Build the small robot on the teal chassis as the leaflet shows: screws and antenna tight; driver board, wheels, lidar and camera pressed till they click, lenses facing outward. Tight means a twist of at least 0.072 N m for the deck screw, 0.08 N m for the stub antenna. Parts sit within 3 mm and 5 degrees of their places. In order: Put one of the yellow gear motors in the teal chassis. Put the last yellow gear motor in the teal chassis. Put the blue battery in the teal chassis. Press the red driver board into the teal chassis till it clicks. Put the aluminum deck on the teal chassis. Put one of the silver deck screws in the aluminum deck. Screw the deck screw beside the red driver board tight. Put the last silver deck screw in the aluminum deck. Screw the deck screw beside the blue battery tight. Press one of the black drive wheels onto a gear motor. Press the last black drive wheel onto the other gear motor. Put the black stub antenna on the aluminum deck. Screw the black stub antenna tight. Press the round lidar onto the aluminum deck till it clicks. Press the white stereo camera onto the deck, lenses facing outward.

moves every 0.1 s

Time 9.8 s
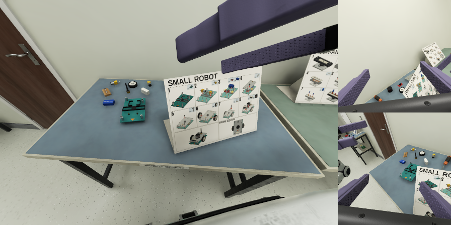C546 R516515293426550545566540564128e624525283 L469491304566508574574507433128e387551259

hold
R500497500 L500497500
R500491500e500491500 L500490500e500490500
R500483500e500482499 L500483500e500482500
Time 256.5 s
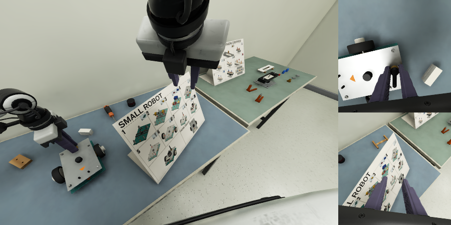C546 R513543321517582555596500471037e576480290 L397616305500600500445500583020e373528237

L500501500500553500500e501498502
L500501500500555500500
L501501500500555500500
L501501500500556500500
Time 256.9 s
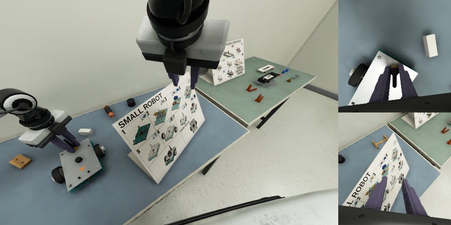C546 R513543321517582555596500471037e576480290 L397616306500600500523500597021e373528238

L501501500500556500500
L501501499500556500500e500500500
L501501499500556500500
L501501499500555500500
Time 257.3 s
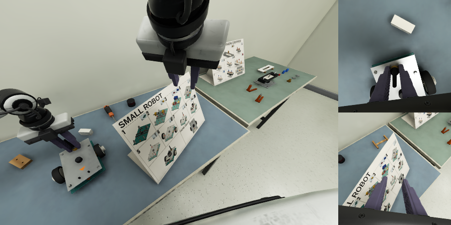C546 R513543321517582555596500471037e576480290 L397616306499600500589500546021e373529237

L501501499500555500500
L500501499500556500500e500500500
L500501499500556500500
L500501499499555500500
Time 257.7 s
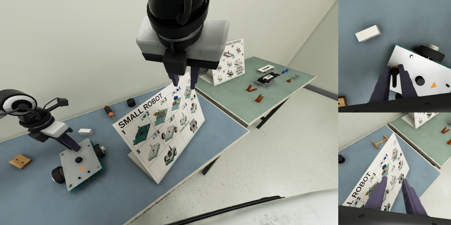C546 R513543321517582555596500471037e576480290 L397616306500600501593501464020e372529237

L500501499499555500500
L500501499500556500500e500500500
L500501499500556500500
L500501499500556500500
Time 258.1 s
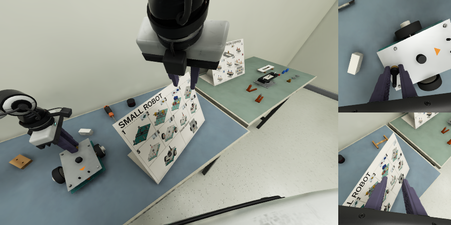C546 R513543321517582555596500471037e576480290 L397616306500600501535501406020e372530237

L500501499500556500500e501499502
L500501499500555500500
L500501499500555500500
L500501499500556500500
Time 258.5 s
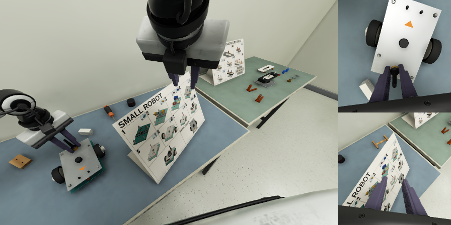C546 R513543321517582555596500471037e576480290 L398616305501600500454501411021e372530236

L499501500500555501500
L499501500500547501500e501498502
L499500500500537500500
L500500500500522500500
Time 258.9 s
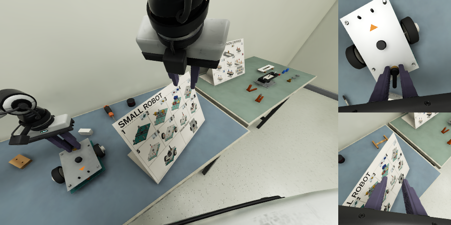C546 R513543321517582555596500471037e576480290 L397616305500600500410500457021e372530237

hold
hold
L500500500500515500500
L500500500500527500500
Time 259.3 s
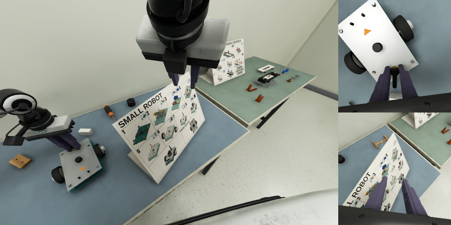C546 R513542321517582555596500471037e576480290 L397616305500600499403500477021e373530237

L499500501500520500500
L500500501
hold
hold
L500500501501500500540
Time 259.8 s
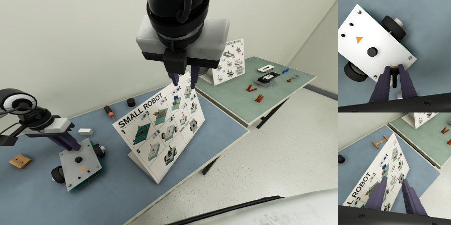C546 R513542321517582555596500471037e576480290 L397616305500600499400500494020e373530237

L500500501501500500540
L500500501500500500540
L500500500500500500540
L500500499500500500524
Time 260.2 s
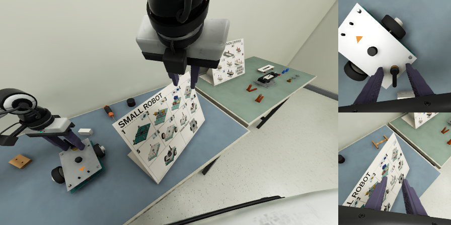C546 R513542321517582555596500471037e576480290 L397616305500600500400500494060e373530237

hold
hold
hold
L500495500
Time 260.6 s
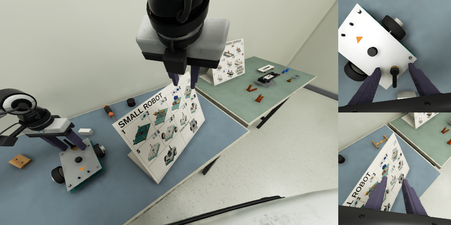C546 R513542321517582555596500471037e576480290 L397615305500600500400500494070e372530237

L500484500
L500471500
L500459500
L504455508501492500500e502483500
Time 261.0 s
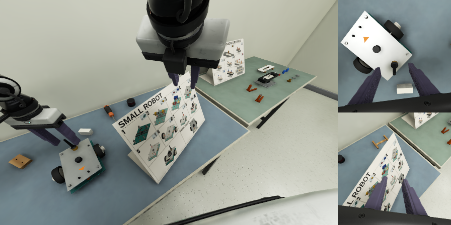C546 R513542321517582555596500471037e576480290 L397601306500600501400500492070e372527235

L511459522505477500500e507482512
L517472535507466499500e510486519
L520488541508460498500
L521498543509457496500
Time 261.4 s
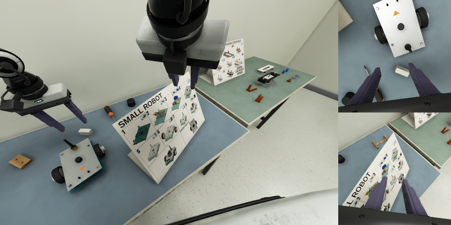C546 R513543321517582555596500471037e576480290 L405591321499599511418505443070e376521243

L520502541511456495500
L518504539511457494500
L518505537511458492500e512499518
L517506536512458490500
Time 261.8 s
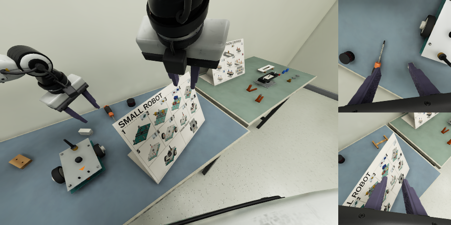C546 R513543321517582555596500471037e576480290 L412593336497597523463521409070e382521253

L516505536512458489500
L516505535512458487500
L517506535512459486500
L517507536512460484500
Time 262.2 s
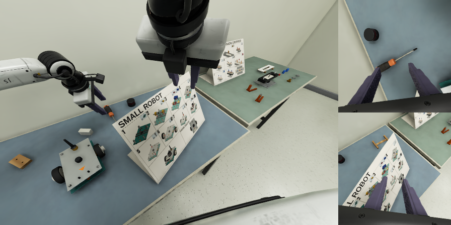C546 R513542321517582555596500471037e576480290 L420595354494592539536538415070e388523261

L517507536512460483500
L516507536513461482500e517508518
L517508537513462480500e517510516
L518510539513463479500e522515520
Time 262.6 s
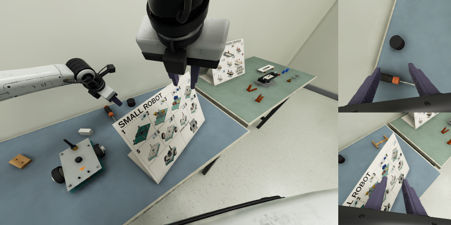C546 R513542321517582555596500471037e576480290 L427599370493585552585532459070e395527269

L518512541513463478500
L518515541513466478500
L518519540512470479500
L514521533509478484500
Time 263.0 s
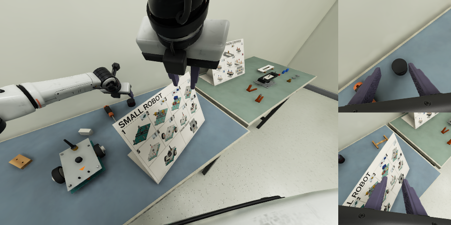C546 R513543321517582555596500471037e576480290 L435606388491578562599505509070e408537278

L508522522505489492500
L502517511
L500508504
L499501501501500500500
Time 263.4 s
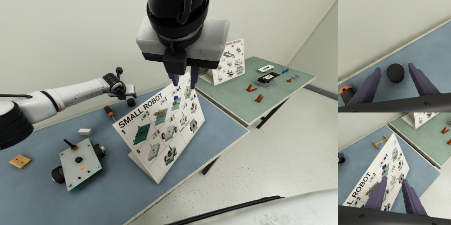C546 R513543321517582555596500471037e576480290 L436611392490577564599500515070e415542282

hold
hold
hold
L500505501500500500510
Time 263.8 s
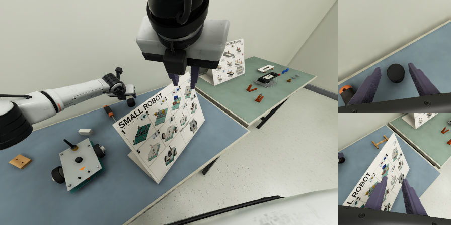C546 R513543321517582555596500471037e576480290 L436612392490576564599500515070e415543281

L500510502
L500516503
L499519504
L500519504
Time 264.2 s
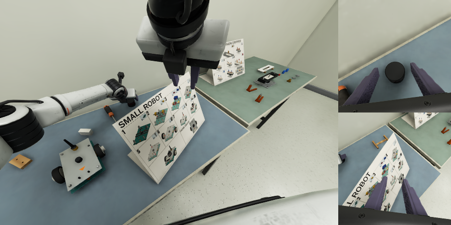C546 R513543321517582555596500471037e576480290 L436618394490576564599500515080e418547282

L499517504
L500513503
L500509502
L500505501
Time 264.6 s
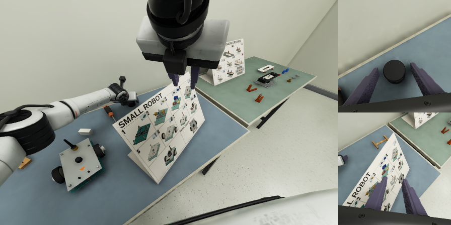C546 R513543321517582555596500471037e576480290 L436624395490576564599500515080e422550283

hold
hold
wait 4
L499499501
hold
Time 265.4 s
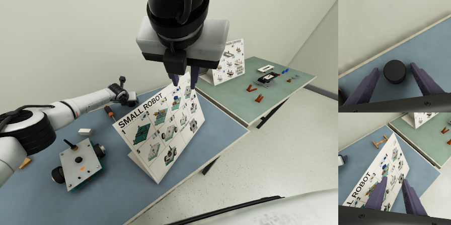C546 R513543321517582555596500471037e576480290 L435624395490576564599500515080e422551283

hold
hold
L501500499500500500460
L500500499500500500460
L499500500500500500460
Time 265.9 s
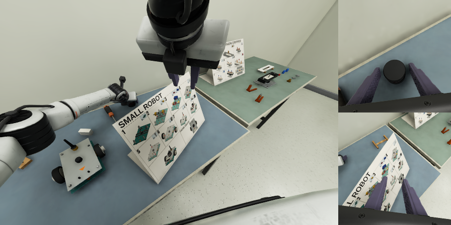C546 R513543321517582555596500471037e576480290 L435624395490576564599500515061e422551283

L500500501500500500460
L500501500499500500460
L500501500500500500490
L500499499500500500490
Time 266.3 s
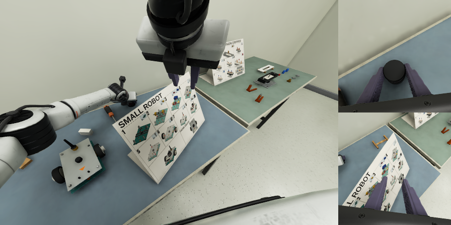C546 R513543321517582555596500471037e576480290 L435624395490576564599500515051e422551283

L500491498499499500490
L499479497499498500500
L497466491499495499500
L495458484498492499500
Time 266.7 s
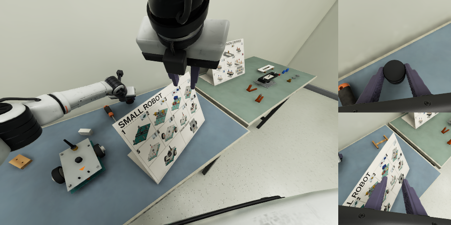C546 R513543321517582555596500471037e576480290 L435616393488577563598500519051e418545282

L492453477497490499500
Re501500500 L491450471497488499500e477464491
L489451465497486499500e478463488
L488455460497485499500
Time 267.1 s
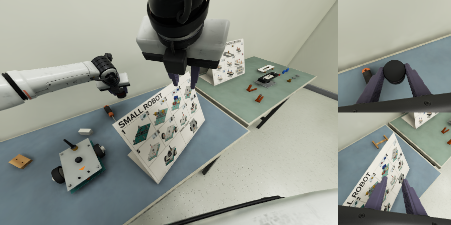C546 R513543321516582555596500471037e576480290 L431594381479579557593499536051e407530278

L486459456497484499500
L485462453497483499500
L485467449497482500500
L484472446498482500500
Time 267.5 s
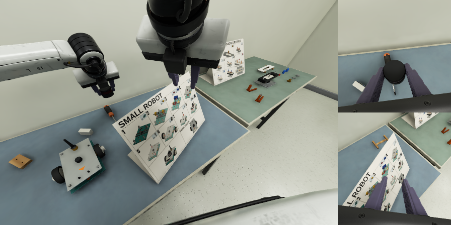C546 R513542321517582555596500471037e576480290 L425577360467581548582499558051e399519271

L483479443499482501500
L482487441499481501500e484487482
L482495440499481501500e485492483
L483503440499482501500e485497483
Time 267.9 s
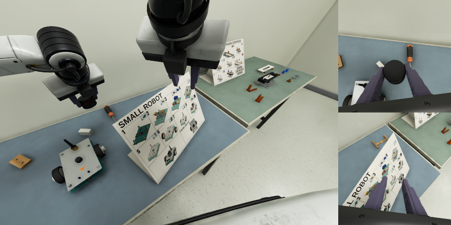C546 R513543321516582555596500471037e576480290 L417571331453580537561499579051e391514262

L483513441499483502500e486498484
L483522443500484503500e490493485
L485530447500485503500e494492489
L487537451500486502500e495502494
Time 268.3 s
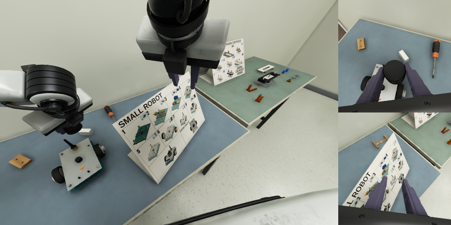C546 R513543321517582555596500471037e576480290 L412580310444578527544500590051e386512255

L488543458500487502500e495515501
L490547464500489502500e497523506
L493543475500493501500e497522505
L497535486e500518505
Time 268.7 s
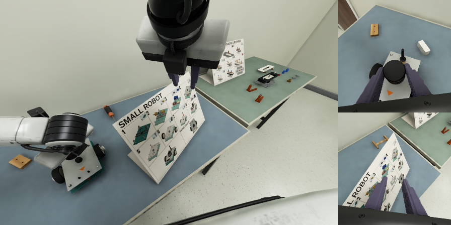C546 R513543321517582555596500471037e576480290 L408601294438576519529500596051e384520256

L499523494
L500513499
L500508500
L500505500
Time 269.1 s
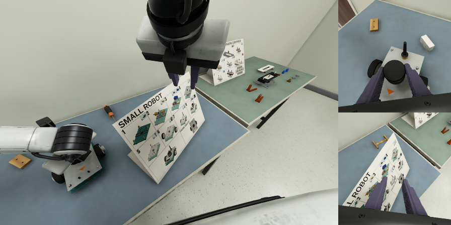C546 R513543321517582555596500471037e576480290 L407607293438577519529500596051e384524257

hold
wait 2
L501500500
L501502500501500501500
L500503500
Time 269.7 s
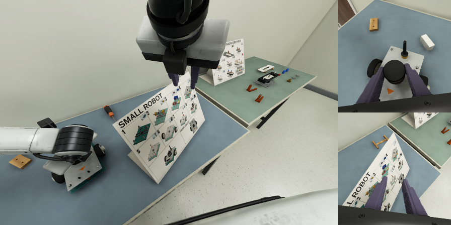C546 R513543321517582555596500471037e576480290 L408607293438576519529500596051e385525258

L500503500
L500504500
L500505500
L501505500
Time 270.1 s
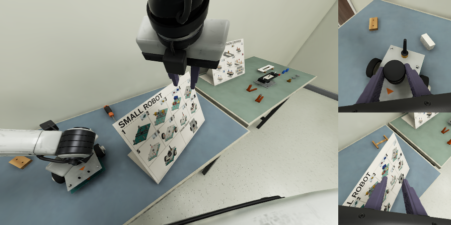C546 R513543321517582555596500471037e576480290 L407609293438576519529500596051e385526258

L501505500
L500506500
L500506500
L500504500
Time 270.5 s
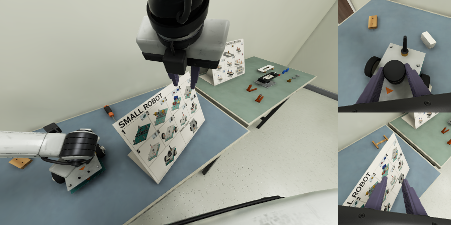C546 R513543321517582555596500471037e576480290 L408612293438576519529500596051e385528259

hold
hold
L500505500
L500507500
L500510500
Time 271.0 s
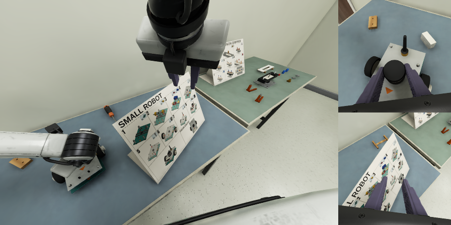C546 R513543321516582555596500471037e576480290 L407612294437575520529500596051e385528260

L500513500
hold
hold
L500507500
